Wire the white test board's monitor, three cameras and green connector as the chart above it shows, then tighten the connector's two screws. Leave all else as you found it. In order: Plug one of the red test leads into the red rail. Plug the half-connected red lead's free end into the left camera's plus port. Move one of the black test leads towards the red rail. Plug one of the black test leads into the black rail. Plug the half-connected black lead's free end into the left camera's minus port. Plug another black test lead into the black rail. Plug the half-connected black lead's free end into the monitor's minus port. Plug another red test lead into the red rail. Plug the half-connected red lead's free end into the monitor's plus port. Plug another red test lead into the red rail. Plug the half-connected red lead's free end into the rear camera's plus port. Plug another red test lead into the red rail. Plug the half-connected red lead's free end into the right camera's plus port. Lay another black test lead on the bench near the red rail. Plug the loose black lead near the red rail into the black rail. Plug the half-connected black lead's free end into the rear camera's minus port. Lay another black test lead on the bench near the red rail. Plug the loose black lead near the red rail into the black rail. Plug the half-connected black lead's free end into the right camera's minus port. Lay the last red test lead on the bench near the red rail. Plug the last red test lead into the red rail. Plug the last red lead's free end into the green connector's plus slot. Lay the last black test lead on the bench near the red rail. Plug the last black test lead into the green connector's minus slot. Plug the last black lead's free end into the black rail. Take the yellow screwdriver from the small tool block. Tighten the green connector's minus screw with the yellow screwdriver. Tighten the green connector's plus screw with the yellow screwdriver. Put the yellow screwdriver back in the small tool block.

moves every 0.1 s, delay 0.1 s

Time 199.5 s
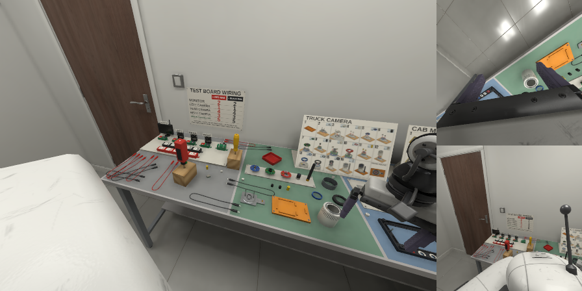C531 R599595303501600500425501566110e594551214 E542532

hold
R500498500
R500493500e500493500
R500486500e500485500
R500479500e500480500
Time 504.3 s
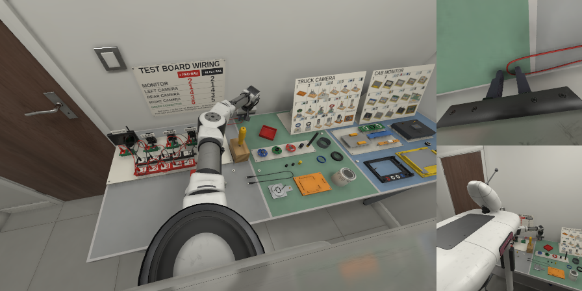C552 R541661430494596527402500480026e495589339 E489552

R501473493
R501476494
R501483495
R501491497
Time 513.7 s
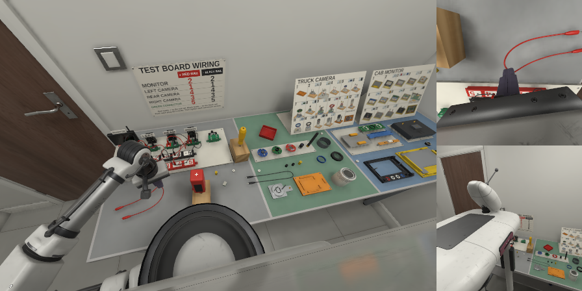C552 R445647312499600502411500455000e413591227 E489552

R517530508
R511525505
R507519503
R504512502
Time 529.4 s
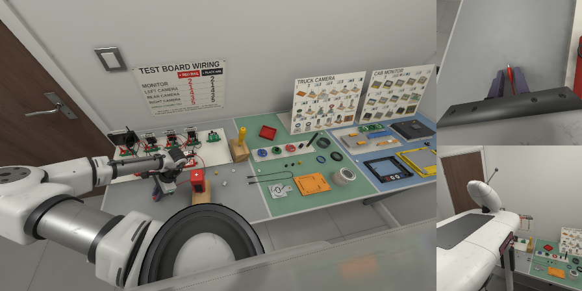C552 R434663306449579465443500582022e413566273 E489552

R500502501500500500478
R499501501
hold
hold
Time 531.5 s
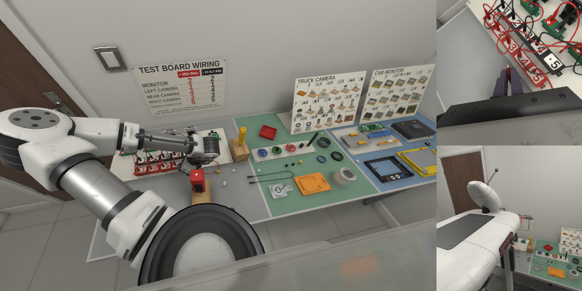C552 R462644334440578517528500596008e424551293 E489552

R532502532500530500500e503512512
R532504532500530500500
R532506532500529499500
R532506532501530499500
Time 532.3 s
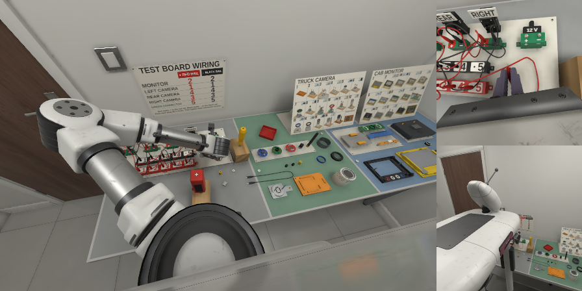C552 R490648363476579557593501538008e431554304 E489552

R514526520500515499500
R505524518
R498515517500502500500
R497507511
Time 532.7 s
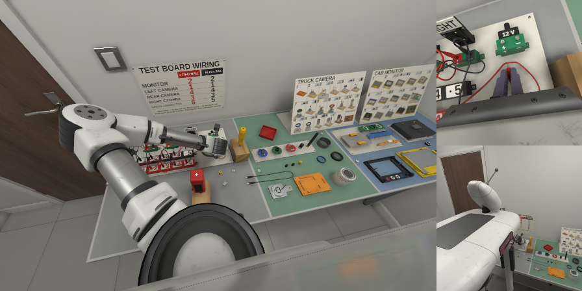C552 R495657372488579560598500520008e432560308 E489552

hold
hold
hold
R499500505
R499500509
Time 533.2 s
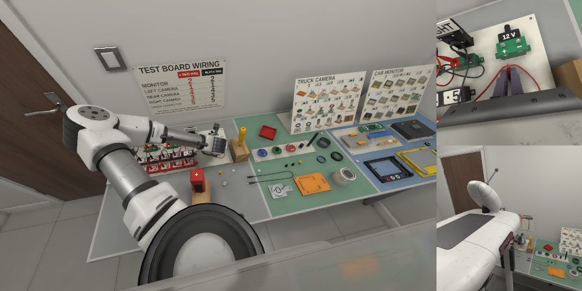C552 R494658374488579560598500520008e433561309 E489552

R499500509
R499500506
R499500504
R499500504
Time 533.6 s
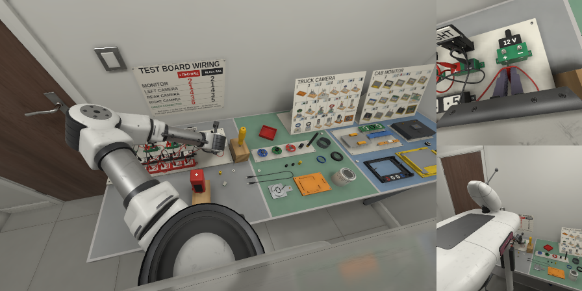C552 R494658377488579560598500520008e434561310 E489552

hold
R499500502501500500500
hold
hold
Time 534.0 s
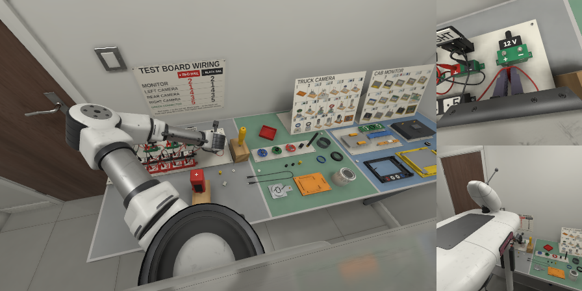C552 R494658378488579560598500520008e434561310 E489552

R499500504
R498500505
R498500506e503497502
R498500507
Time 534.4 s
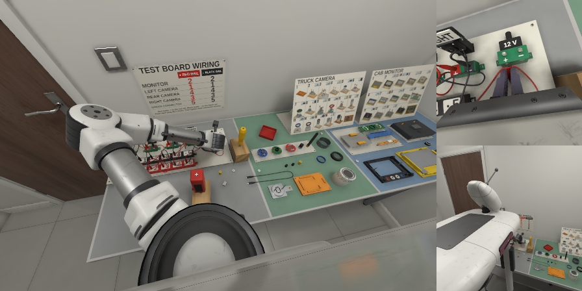C552 R494658378488579560598500520008e434561310 E489552

R498500508
R498500509
R497500510
R497500509
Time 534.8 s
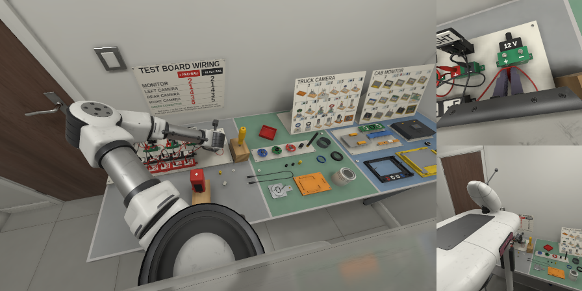C552 R493658379488579560598500520008e435560311 E489552

R498500507
hold
hold
R499500503
R500500499
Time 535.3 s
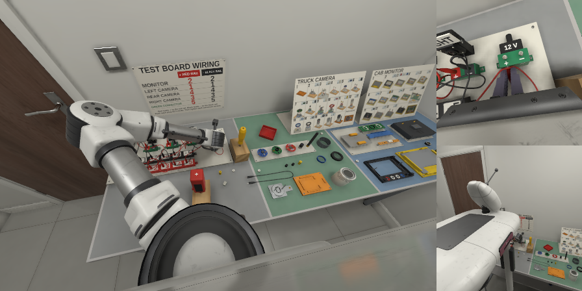C552 R493658380488579560598500520008e435560311 E489552

hold
R500500499
hold
hold
R500500499500500500511
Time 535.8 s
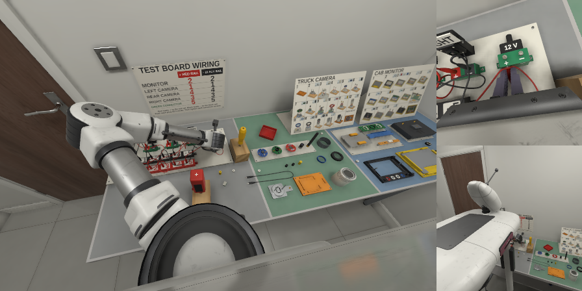C552 R493658380488578561598500520008e434561310 E489552

R500500500
hold
hold
hold
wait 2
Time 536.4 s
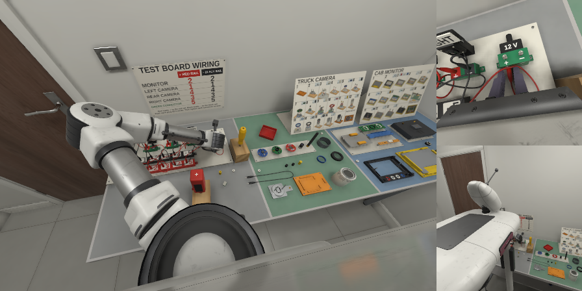C552 R493658380488578561598500520019e434561310 E489552

R501490495
R502478489
R503464485e493479485
R504455485499499500505e489482480
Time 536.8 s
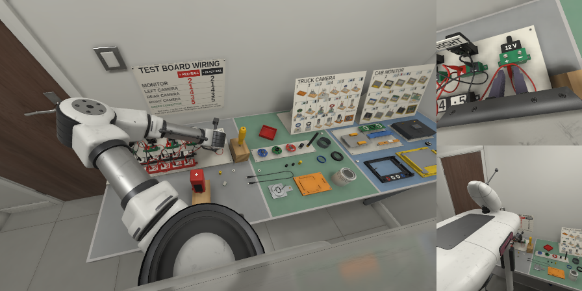C552 R494649375488578561598500520019e433555306 E489552

R508452487e488489481
R514455486497500500500e491497487
R527471479494500499500e500504502
R541489470492501498500
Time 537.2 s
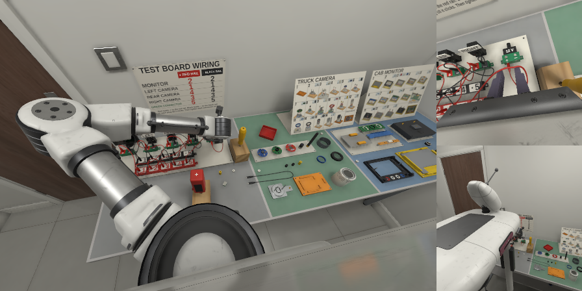C552 R499632369488581558598500520024e429552301 E489552

R548496466491501498500
R549497465490500498500
R548498465489500498500
R548498466490501498500
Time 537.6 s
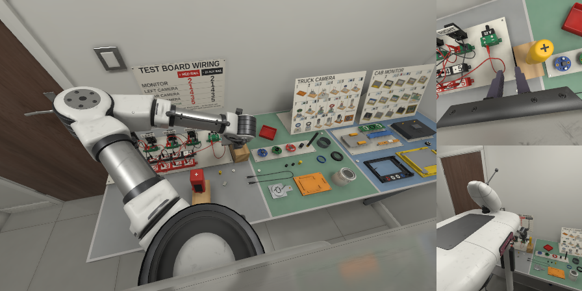C552 R519629354491588546598500519024e437552311 E489552

R549499468490501498500e539502531
R551500472489500498500e544503531
R554502480489500498500e548507530
R556504487490501498500
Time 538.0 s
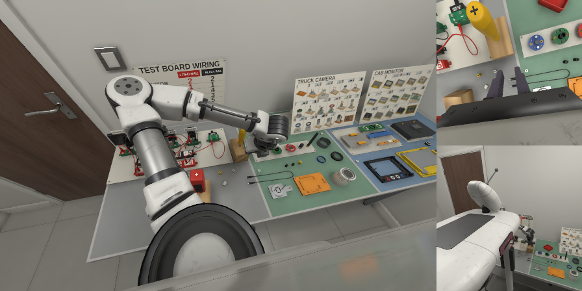C552 R541629341494594532598500519024e454554324 E489552

R557506491490501498500
R558507494490501498500
R558507495491501498500e553514516
R558507496491500498500e552513512
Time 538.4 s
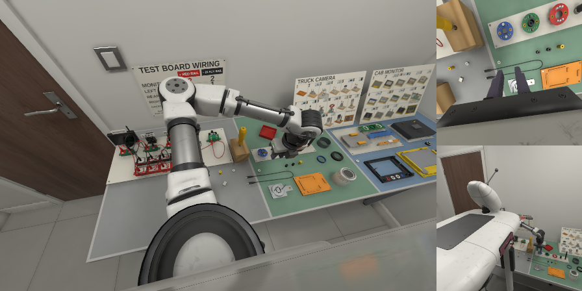C552 R566631338496598517598500517024e477560335 E489552

R558507496491500498500e550518509
R554510496491501498500e549518505
R536524497493501498500
R516536498495500498500
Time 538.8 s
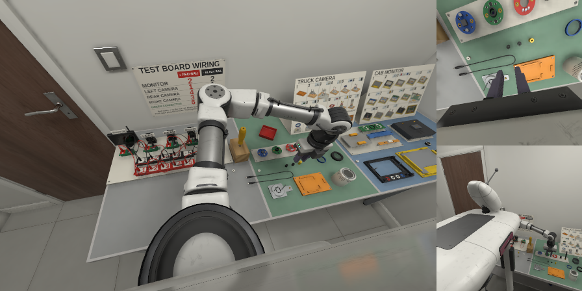C552 R590636336499600503599501517024e499567339 E489552

R504535500
R500525500e501513501
R499513500e500505500
R500504500
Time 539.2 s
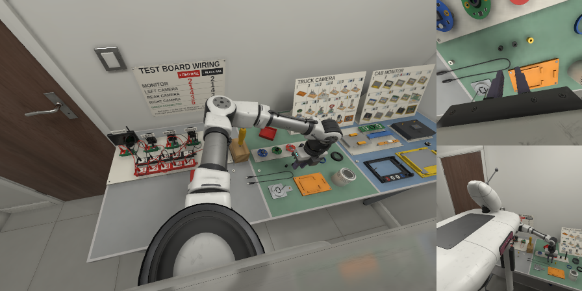C552 R592650335500600500599500517024e503577340 E489552

hold
hold
R500508500
R500517499
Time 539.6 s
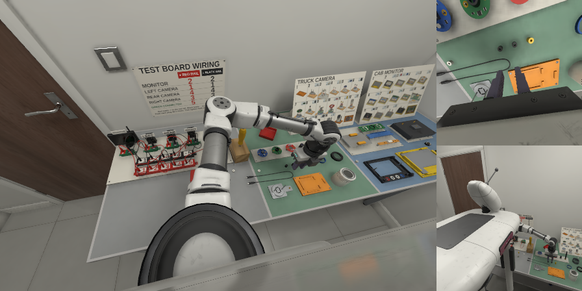C552 R593650336500600500599500517024e503577340 E489552

R500523499
R501525499e505511499
R500522499e504508500
R500516499
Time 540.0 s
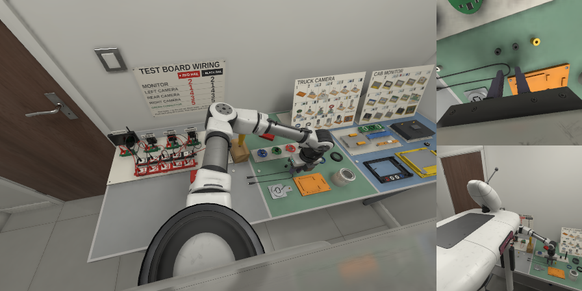C552 R593661335500600500599500517024e504583340 E489552

R499510500
R500505500
R500505500
R500504500
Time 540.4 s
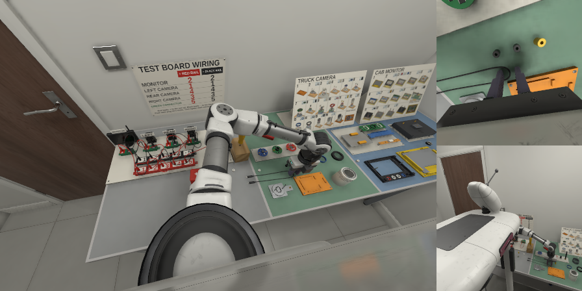C552 R593663335500600500599500517024e505583340 E489552

R500503501
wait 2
R500503500500501500476
R500502501
R500502501500500500500
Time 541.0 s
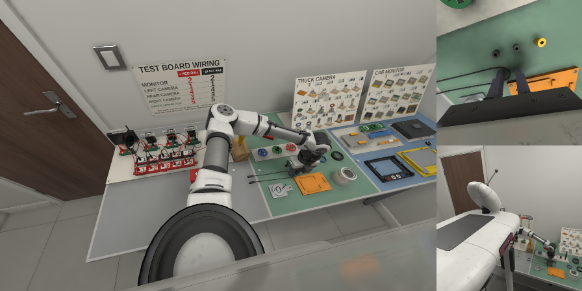C552 R593663335500600500599500516024e505583340 E489552

hold
hold
R500502500
hold
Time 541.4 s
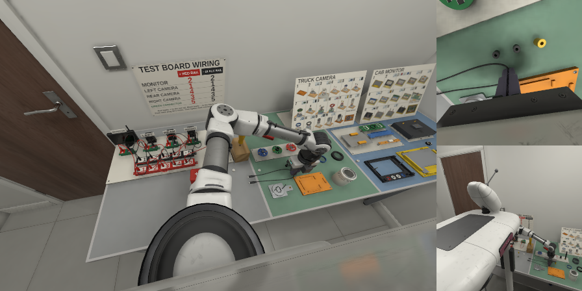C552 R593663335500600500599500517001e505583340 E489552

hold
R498490499
R495477499
R490467498501500500500
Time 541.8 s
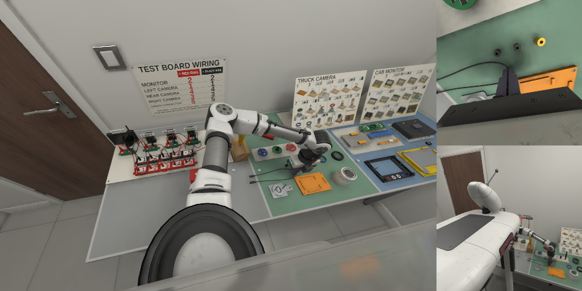C552 R592660335500600500599500516001e504583339 E489552

R484463496502500500500
R478461496503500501500e479471499
R473460495503500501500e476468498
R470460494504500501500e472471496
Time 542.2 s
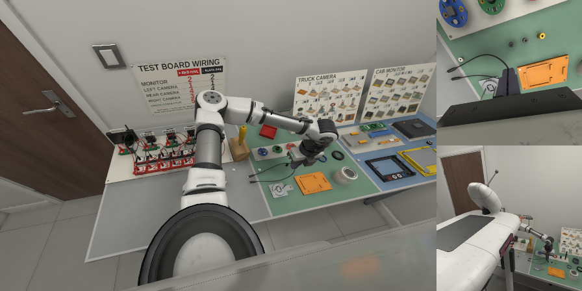C552 R584643333499600504599500516001e497572340 E489552

R470460494504500501500e472472494
R468462494504500502500e471474492
R468461494504500501500e470472489
R468462494504500501500e470473487
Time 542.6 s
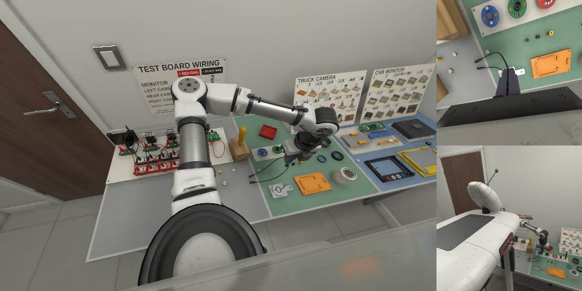C552 R570627331498599510599500516001e484561337 E489552

R467462494505499502500e470477486
R467462495505499502500e469480485
R466463495504500501500e468480481
R466463497504500501500e466481479
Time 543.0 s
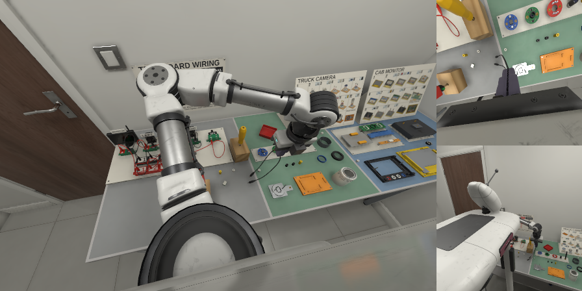C552 R554608328497598519599500517001e466548329 E489552

R465463499504499501500e467484477
R465463502504499501500e467488476
R465464505504499501500e467491475
R465465508504498501500
